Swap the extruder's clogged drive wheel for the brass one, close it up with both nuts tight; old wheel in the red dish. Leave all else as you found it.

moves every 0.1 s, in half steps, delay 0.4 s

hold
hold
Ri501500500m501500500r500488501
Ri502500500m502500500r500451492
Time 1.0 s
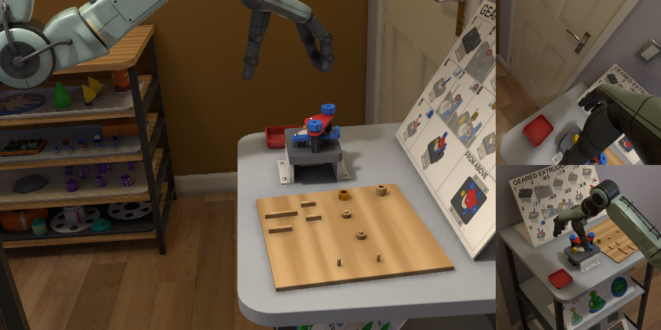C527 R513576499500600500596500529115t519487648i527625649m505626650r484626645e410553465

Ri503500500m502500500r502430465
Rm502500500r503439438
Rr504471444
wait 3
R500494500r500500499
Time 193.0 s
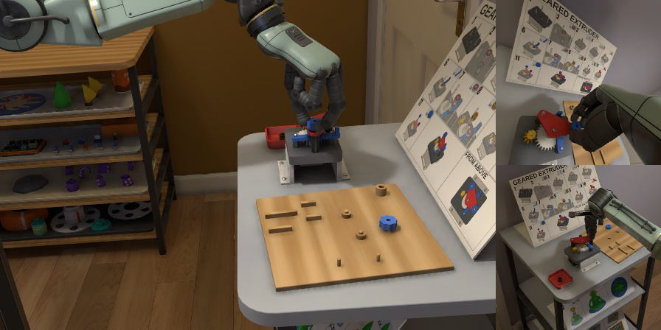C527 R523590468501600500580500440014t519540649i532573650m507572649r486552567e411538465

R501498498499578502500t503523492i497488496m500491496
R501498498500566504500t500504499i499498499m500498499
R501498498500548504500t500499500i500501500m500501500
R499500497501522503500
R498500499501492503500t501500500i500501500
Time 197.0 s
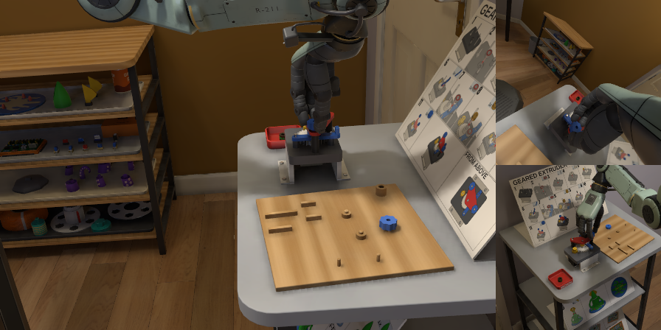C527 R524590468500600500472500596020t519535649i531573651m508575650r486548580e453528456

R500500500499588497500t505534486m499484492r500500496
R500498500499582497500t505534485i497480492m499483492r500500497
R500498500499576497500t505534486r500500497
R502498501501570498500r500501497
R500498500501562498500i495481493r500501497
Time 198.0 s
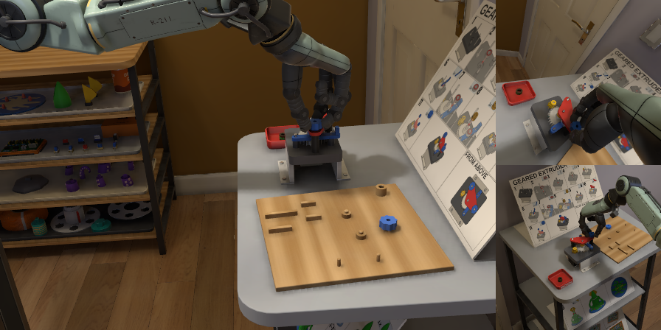C527 R523590468499600501590500544014t518539648i532571650m507572649r486550571e415538463

R500500500500552500500
R500500500500550500500
R500498500500552500500
R500498500500554500500
R500498500497554501500
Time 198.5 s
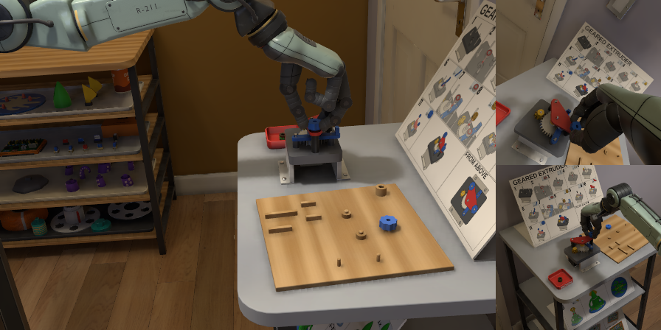C527 R523590468500600500600500494014t518539648i532571650m507572649r486551568e408538465

R500498500499554502500
R500500500500560500500
R500500500500566500500
R500498500499570502500
R501498498501578503500
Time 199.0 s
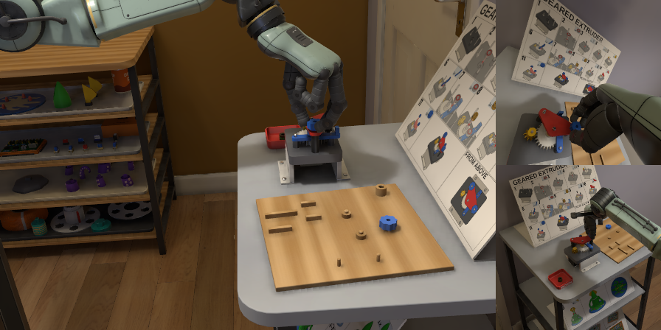C527 R523590468500600500587500451013t518539648i532571650m507572649r486551567e410538465

R501500498501582503500t506533486m500486493
R500498500499574502500t503516495i497491497m500493497
R500498500499560502500t500501500i500501500m500500501
R500498500501540503500t500499500m500501500
R498500499i500501500
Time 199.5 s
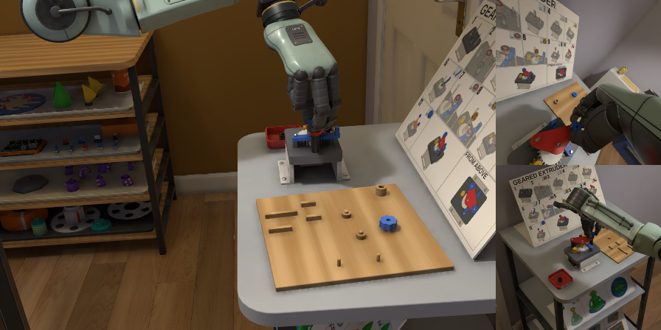C527 R524590468501600500539500408013t518539648i532571650m507572649r486551567e425537469

R498500499502478501500t500500499m500500499
R498500499502440501500t501500500i500501500m500501500
R498500499500420500500t500496500i500506500m500506500r500499501
R498500499501418498500t501492500i500511499m501511500r500498506
R498500499501420498500i499510499m501508500r500497508
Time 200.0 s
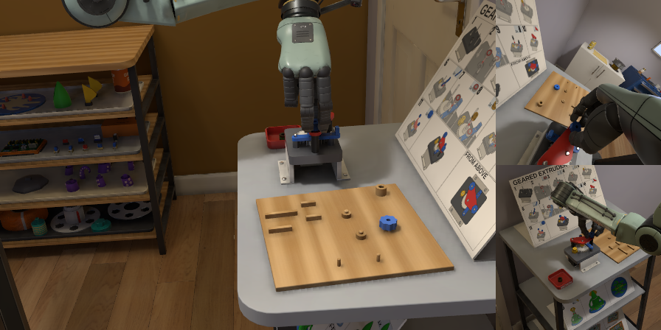C527 R524590468500600500495500400018t518536648i532573650m507574650r486551567e439533474

R500500500499426497500t501497500i499505499m501503500r500498509
R500500500499434497500i499500500
R499500502501438498500r500500504
R499500502501440498500
R500500500501444498500
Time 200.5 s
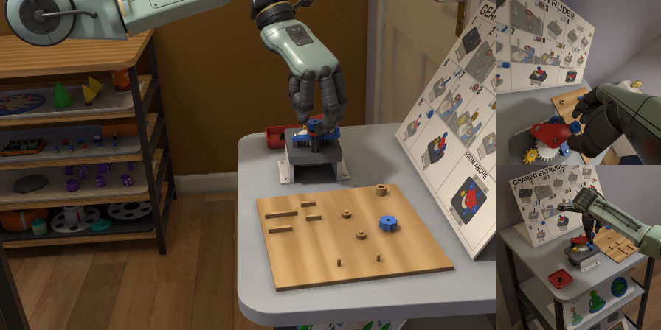C527 R523590468499600500563501422036t519529648i532584650m508584649r486548574e420538468

R501498498501448498500
R500500500501448498500
R500500500503448499500
R501500498503448499500
R501498498501450498500
